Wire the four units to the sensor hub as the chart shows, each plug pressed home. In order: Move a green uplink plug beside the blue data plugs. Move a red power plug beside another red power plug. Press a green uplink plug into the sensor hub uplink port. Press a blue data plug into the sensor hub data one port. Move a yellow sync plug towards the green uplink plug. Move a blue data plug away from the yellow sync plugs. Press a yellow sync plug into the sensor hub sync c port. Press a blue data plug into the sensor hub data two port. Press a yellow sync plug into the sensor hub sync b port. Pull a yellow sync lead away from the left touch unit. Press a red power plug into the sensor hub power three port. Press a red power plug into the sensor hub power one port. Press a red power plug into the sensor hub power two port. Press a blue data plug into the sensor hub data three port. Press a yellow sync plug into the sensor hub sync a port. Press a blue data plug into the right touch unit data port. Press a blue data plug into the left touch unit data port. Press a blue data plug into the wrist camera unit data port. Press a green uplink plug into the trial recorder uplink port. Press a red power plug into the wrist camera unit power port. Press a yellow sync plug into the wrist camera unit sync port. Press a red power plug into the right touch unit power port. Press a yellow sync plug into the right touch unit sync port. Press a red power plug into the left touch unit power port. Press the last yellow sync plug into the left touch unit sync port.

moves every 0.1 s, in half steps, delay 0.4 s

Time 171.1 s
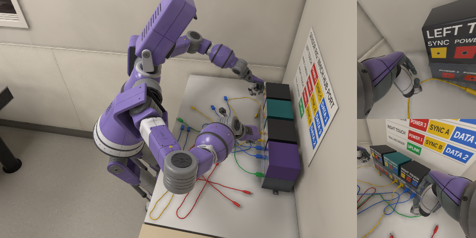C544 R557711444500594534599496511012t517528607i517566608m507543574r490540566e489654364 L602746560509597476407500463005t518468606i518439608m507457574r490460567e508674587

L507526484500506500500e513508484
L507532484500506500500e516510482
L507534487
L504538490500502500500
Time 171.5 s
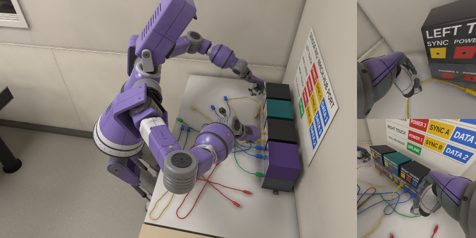C544 R557711444500594534599496511012t517528607i517566608m507543574r490540566e489654364 L602748558509596475406500465005t518468606i518439608m507457574r490460567e509674586

L503530497501502499500
L501526499
L500516500
L499510499
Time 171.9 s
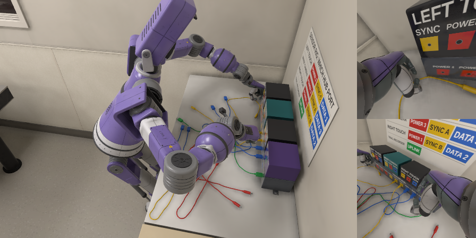C544 R557711443500594534599496511012t517528607i517566608m507543574r490540566e489654364 L603754556508596475405500468005t518468606i518439608m507457574r490460567e511676583

hold
hold
hold
L500504500t500497500i500503499
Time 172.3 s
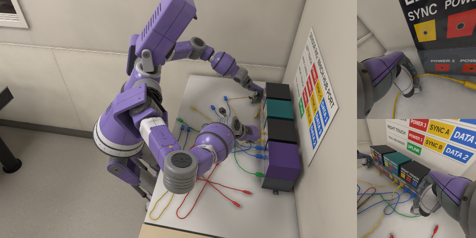C544 R557711444500594534599496511012t517528607i517566608m507543574r490540566e489654364 L604758556509597475405500468005t518468606i518439608m507457574r490460567e512680581

Lt500495500i501505500
L500504500
Li501505500
Li500505500
Li500505500
L500504500t499499501i500504500
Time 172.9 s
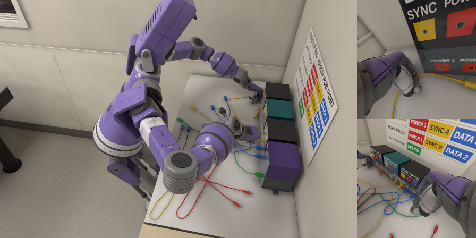C544 R557711443500594534599496511012t517528607i517566608m507543574r490540566e489654364 L604759555509597475405501468000t518465606i519442608m507457574r490460567e512680581

Lt500498500i501504499
L494500506t500497500i501504499
L487496513t500496500i501504499
L483494520500498500500t500497498i500504497r500500499
